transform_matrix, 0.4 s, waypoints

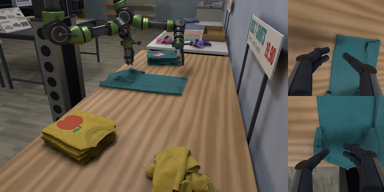R 291 118 101, 11 6 -99, 3 -100 -5, 35, tips 0 -27 145, 12 26 146, -12 25 147. L 587 186 93, 17 -23 -96, -3 -97 23, 33, tips 0 26 145, 12 -24 146, -12 -25 146. Base. Camera 727 -1086 504, -25 86 -45, 96 28 0
right matrix: 0.993 0.033 0.112 0.291 0.027 -0.998 0.056 0.118 0.113 -0.053 -0.992 0.101; gripper: 0.035; thumb: 0.000 -0.027 0.145; index: 0.012 0.026 0.146; middle: -0.012 0.025 0.147
left matrix: 0.985 -0.026 0.173 0.587 0.014 -0.974 -0.228 0.186 0.174 0.227 -0.958 0.093; gripper: 0.033; thumb: 0.000 0.026 0.145; index: 0.012 -0.024 0.146; middle: -0.012 -0.025 0.146
base: 0.000 0.000 0.000

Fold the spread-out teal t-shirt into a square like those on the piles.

right matrix: 0.994 0.027 0.103 0.277 0.031 -0.999 -0.035 0.185 0.101 0.038 -0.994 0.076
left matrix: 0.989 -0.020 0.144 0.605 0.008 -0.982 -0.189 0.173 0.145 0.188 -0.971 0.056; middle: -0.012 -0.025 0.147
